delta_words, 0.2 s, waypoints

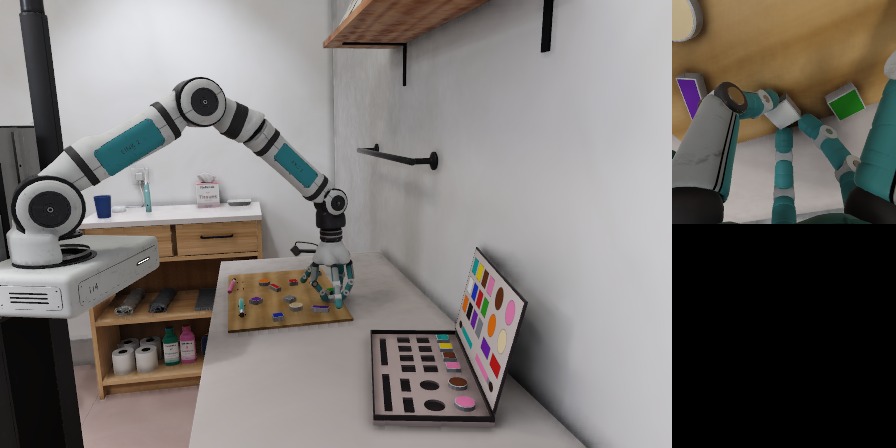R -17 448 1252, 0 100 0, 90 0 44, 28, tips 0 -21 147, 113 -36 129, 13 18 147, -13 18 147, -113 -36 129. Base. Camera 474, 0 20 98, 100 2 0

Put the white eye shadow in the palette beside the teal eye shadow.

R down 1 close 16t500503498i496501504m498498498r502498498l505502504 B500500500
